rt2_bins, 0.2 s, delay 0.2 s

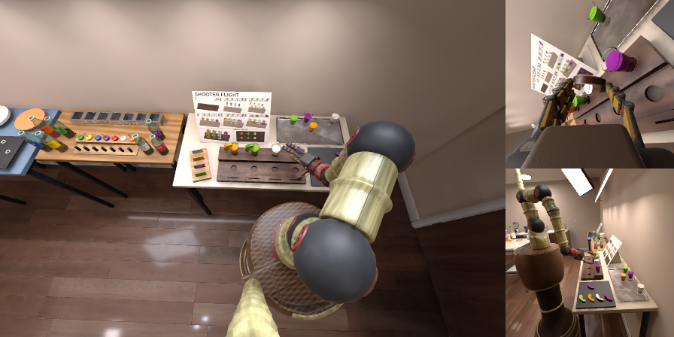R 437 -202 161, 85 14 -51, -44 -37 -82, 70. Camera 32 165 1023, 41 -16 -90, -37 -93 0

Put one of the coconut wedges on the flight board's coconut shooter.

0 130 130 117 124 128 132 124
